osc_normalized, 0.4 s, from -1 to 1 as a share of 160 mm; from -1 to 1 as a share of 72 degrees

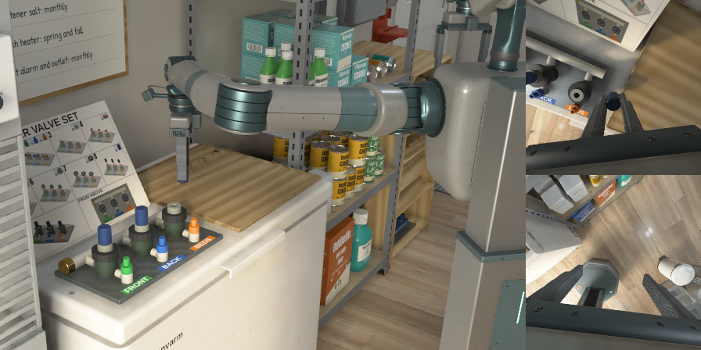R 503 -140 1162, 0 0 -100, 0 -100 0, 128. L 251 712 986, 1 0 -100, 97 -25 1, 27. Base. Camera -1382 915 1691, 89 -22 -40, -23 -97 4

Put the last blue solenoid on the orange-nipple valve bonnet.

[0.000, 0.000, 0.000, 0.000, 0.000, 0.000, -1.00, -0.402, 0.145, -0.001, -0.002, 0.001, 0.173, 0.64, 0.000, 0.000, 0.000]
